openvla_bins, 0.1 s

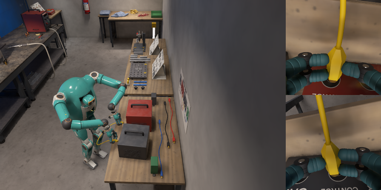R -261 428 1909, 33 79 52, 18 -59 78, 15, tips 0 -19 131, 12 14 131, -12 14 130. L -226 289 2092, 32 75 58, -2 -61 79, 15, tips 0 19 130, 12 -13 131, -12 -13 130. Base. Camera 1565, -1 -80 -60

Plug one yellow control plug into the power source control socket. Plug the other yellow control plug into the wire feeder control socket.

129 132 131 128 128 128 1 128 128 128 128 128 128 128 128 128 129 133 131 128 129 128 0 128 128 128 128 128 128 128 128 128 128 128 128
